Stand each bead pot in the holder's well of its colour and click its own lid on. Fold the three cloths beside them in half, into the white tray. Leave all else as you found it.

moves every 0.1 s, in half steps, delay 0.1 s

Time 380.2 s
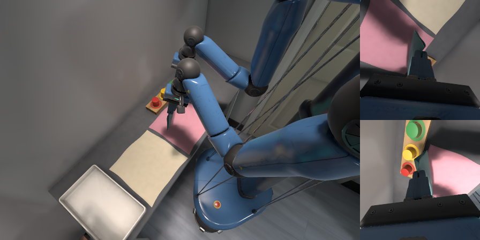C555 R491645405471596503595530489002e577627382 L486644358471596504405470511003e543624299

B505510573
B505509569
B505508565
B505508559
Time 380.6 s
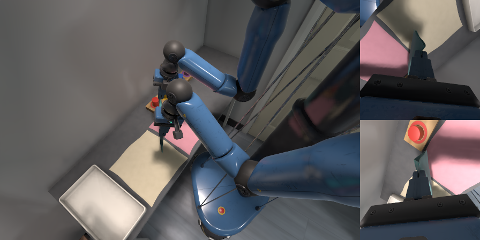C555 R474644379471596497595530511002e562627375 L479644332470595497405470489003e548624286

B504507551
B503506542
B503504534
B502503525
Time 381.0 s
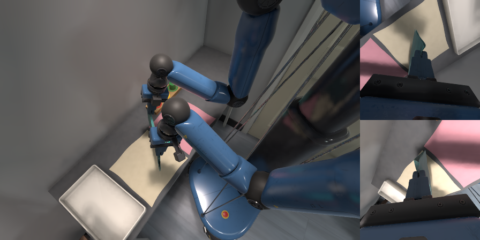C555 R466645360471596493592530525002e553627368 L478644314471596493408470475003e554624279

B501502515
hold
hold
B500500500
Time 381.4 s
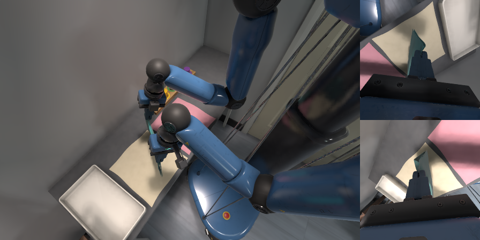C555 R464644355472596491591530528002e550627366 L478644309471595492409470472003e556624276

hold
hold
hold
hold
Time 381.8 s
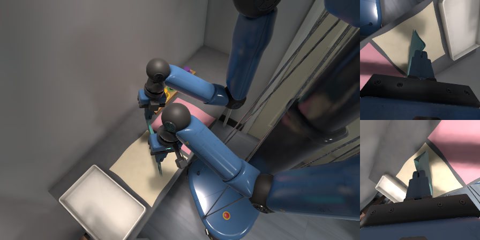C555 R464644355472595491591530528002e550627366 L478644309471595491409470472003e556624276

hold
hold
hold
hold
R496498496500498500500 L499500499500498500500
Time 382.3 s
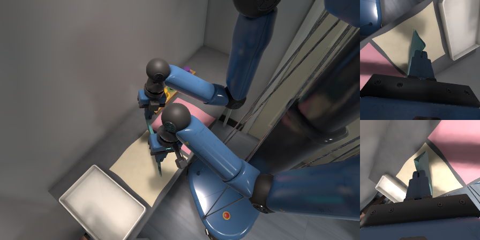C555 R464644355472595491591530528002e550627366 L478644309471595491409470472003e555624276

R490498493499494501500 L499500496500494500500
R481498488499490501500 L496498493499490501500
R473498482500486503500 L491498489497486503500
R461498474499482504500 L488498486499482504500
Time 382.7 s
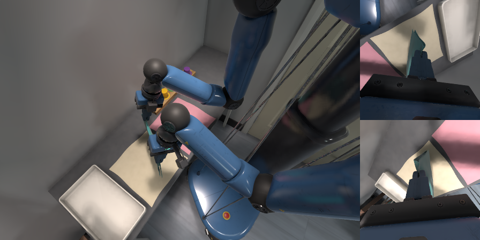C555 R461644352471595489589531533002e548627366 L478644308471595489411469467003e555624276

R453498468497478506500 L487496482499478504500
R445496459497474506500 L483496478497474506500
R440496453497472506500 L480498475497472506500
R440496450497474506500 L478498474497474506500
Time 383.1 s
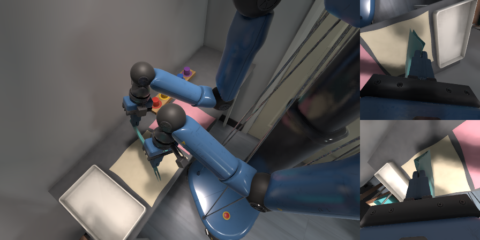C555 R450644344470594483581534548002e538628365 L474644304470594483419465452003e553624277

R441496449496474504500 L475496474496476504500
R445496447494476506500 L473496471496476504500
R447496449494480506500 L474498469496478504500
R448498447496480504500 L474498469496480504500
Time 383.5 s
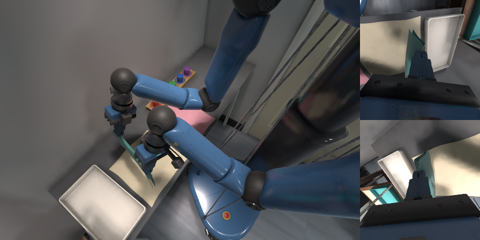C555 R437643333471592474569539561002e525626362 L468643298471592474431462439003e550622278

R451498447496480504500 L471498469496482504500
R451498447494482506500 L471498469496482504500
R452498449496484504500 L471498467496484504500
R458498448496488504500 L471500464496488504500
